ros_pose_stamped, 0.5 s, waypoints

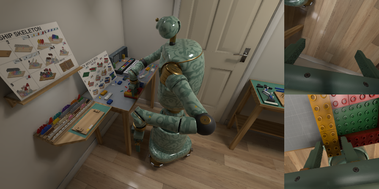R 359 -7 50, 0 0 -100, -17 -99 0, 41. L 215 470 84, 0 0 -100, 0 100 0, 110. Base. Camera 121 941 792, 14 -78 -61, -98 -18 0
right_pose: {position: {x: 0.3590, y: -0.0073, z: 0.0503}, orientation: {x: 0.996, y: -0.085, z: -0.001, w: 0.002}}
right_gripper: {position: 0.0406}
left_pose: {position: {x: 0.2155, y: 0.4697, z: 0.0835}, orientation: {x: -0.001, y: -1.000, z: 0.002, w: 0.001}}
left_gripper: {position: 0.1100}
base: {forward: 0.0000, left: 0.0000, turn_left: 0.000}

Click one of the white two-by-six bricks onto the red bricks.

right_pose: {position: {x: 0.3651, y: -0.0964, z: 0.0899}, orientation: {x: 0.994, y: -0.110, z: 0.002, w: 0.000}}
right_gripper: {position: 0.0456}
left_pose: {position: {x: 0.2155, y: 0.4695, z: 0.0835}, orientation: {x: -0.001, y: -1.000, z: 0.002, w: 0.001}}
base: {forward: 0.0002, left: 0.0001, turn_left: 0.000}
